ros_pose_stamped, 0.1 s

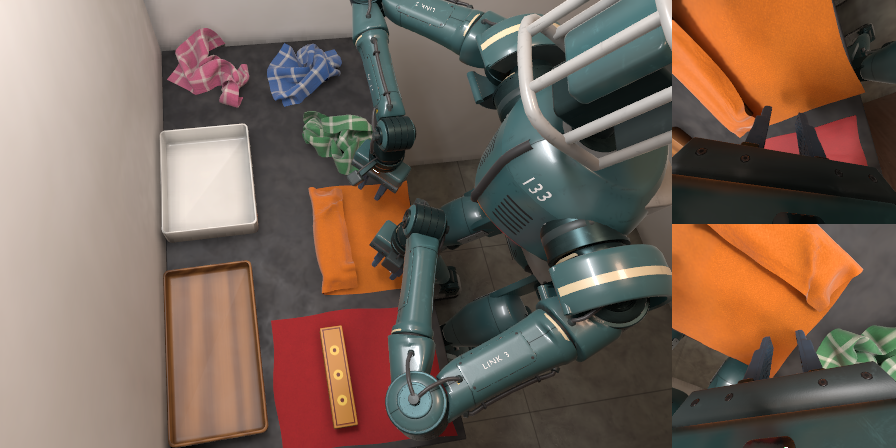R 291 -149 56, 10 1 -99, 73 -68 7, 33. L 293 36 57, 18 0 -98, -72 69 -13, 34. Camera 511 372 1063, -12 -40 -91, -99 15 6
right_pose: {position: {x: 0.2910, y: -0.1494, z: 0.0561}, orientation: {x: 0.916, y: 0.397, z: 0.047, w: 0.018}}
right_gripper: {position: 0.0329}
left_pose: {position: {x: 0.2934, y: 0.0359, z: 0.0573}, orientation: {x: -0.394, y: 0.915, z: -0.034, w: 0.083}}
left_gripper: {position: 0.0344}

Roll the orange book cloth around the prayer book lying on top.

right_pose: {position: {x: 0.2835, y: -0.1482, z: 0.0561}, orientation: {x: 0.887, y: 0.461, z: 0.027, w: 0.013}}
left_pose: {position: {x: 0.2856, y: 0.0362, z: 0.0574}, orientation: {x: -0.455, y: 0.888, z: -0.031, w: 0.060}}
left_gripper: {position: 0.0314}
